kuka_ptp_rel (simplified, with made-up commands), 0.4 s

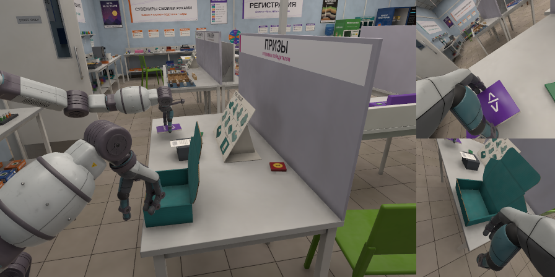R joints 56 35 -28 107 52 -95 -3, 675 -201 929, -19 -16 -97, 74 63 -25, 50, tips 21 23 153, 30 93 155, 6 93 155. L joints 66 44 -30 59 13 -94 89, 773 701 848, -3 1 -100, 9 -100 -2, 100, tips 21 0 153, 30 -120 155, 5 -120 154. Torso joints 494. Base. Camera 792 -832 1400, 13 91 -39, 99 -16 -3

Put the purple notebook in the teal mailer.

R: PTP_REL {A1 -0.24, A2 0.25, A3 0.27, A4 0.06, A5 0.21, A6 0.20, A7 -0.21}
R: GRIP(50.2)
L: PTP_REL {A1 -3.67, A2 4.73, A3 -0.47, A4 14.78, A5 2.06, A6 -0.29, A7 -7.53}
L: GRIP(85.3)
